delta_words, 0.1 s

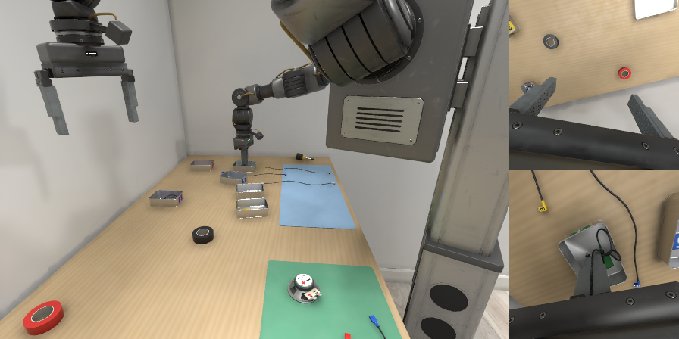R -55 398 1118, 0 100 0, -37 0 -93, 2. L -273 79 456, 0 100 0, -58 0 -82, 110. Base. Camera 433, -1 36 93, 100 3 0

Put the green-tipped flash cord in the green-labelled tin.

R right 1 down 2 cw 27 open 2 L right 0 B500500500
